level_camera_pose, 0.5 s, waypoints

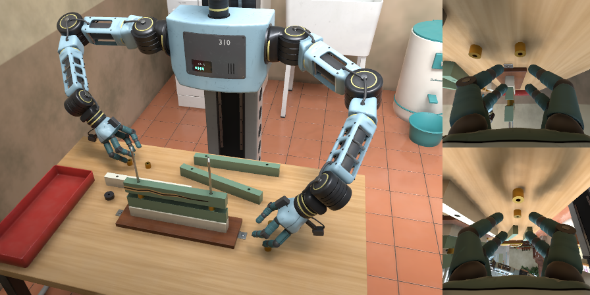R -321 780 1038, 63 76 -17, 27 -1 96, 39, tips 18 -28 131, 19 27 131, -19 23 131, -19 -24 131. L 79 781 690, -64 75 16, -27 -2 -96, 38, tips 19 27 131, 19 -27 131, -19 -23 130, -19 24 130. Base. Camera 839, -2 60 80, 100 4 0
R420695510563576483527499596039t500500500i500500500m500500500r500500500 L520695423436575516473498404038t500500500i500500500m500500500r500500500 B500500500

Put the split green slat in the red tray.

R446673478520598495527500596036t500501500i500499500m500503500r500498501 L505690463483598508455500411036t500499500i500501500m500497501r500502500
